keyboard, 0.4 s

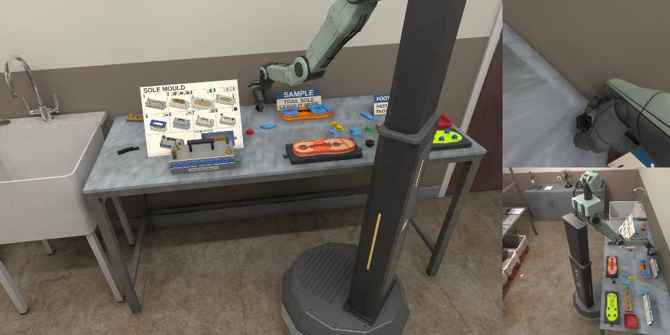R 10 799 1737, 0 100 -1, -27 1 96, 31, tips 19 22 148, 20 91 150, 8 52 89, -13 48 80. Base. Camera 825, -2 57 82, 100 4 0

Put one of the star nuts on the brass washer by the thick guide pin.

> d2 w1 x3 thumb 0 3 0 index 0 -3 0
